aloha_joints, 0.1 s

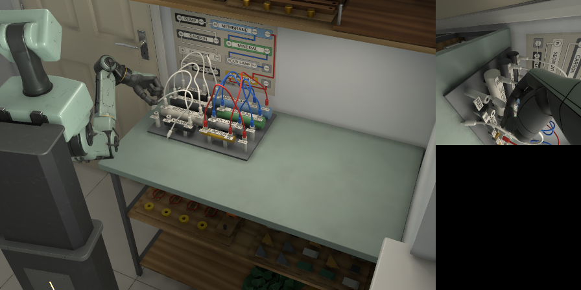R joints -16 41 78 -52 -102 -9, 710 -17 131, -33 -69 -64, 94 -28 -19, 0, tips 22 48 130, 25 64 130, 8 54 75, -13 52 68. Torso joints 576. Base. Camera -783 -624 1249, 74 18 -65, 21 -98 -4
[-0.271, 0.707, 1.362, -0.916, -1.784, -0.163, 0.00, 0.022, 0.048, 0.130, 0.025, 0.064, 0.130, 0.008, 0.054, 0.075, -0.013, 0.052, 0.068, 0.576, 0.000, 0.000, 0.000]

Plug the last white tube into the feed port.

[-0.277, 0.708, 1.350, -0.938, -1.777, -0.168, 0.00, 0.027, 0.073, 0.113, 0.030, 0.042, 0.115, 0.008, 0.054, 0.075, -0.014, 0.052, 0.067, 0.576, 0.000, 0.000, 0.000]
